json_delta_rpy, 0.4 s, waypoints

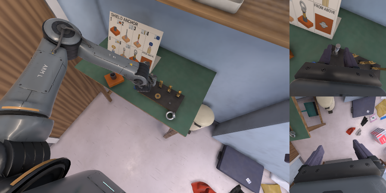R 448 -437 333, 1 1 -100, 1 -100 -1, 94. L 595 235 128, 71 19 -68, 25 -97 0, 40. Base. Head 33 66. Camera 210 32 771, 34 22 -91, 54 -84 0

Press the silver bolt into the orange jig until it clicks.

{"right": {"position": {"x": 0.0, "y": 0.1, "z": 0.1}}, "left": {"position": {"x": 19.8, "y": 5.5, "z": -21.3}, "rotation": {"roll": -0.1, "pitch": 0.0, "yaw": -0.1}}, "base": {"forward": 0.0, "left": 0.1, "turn_left": 0.0}}
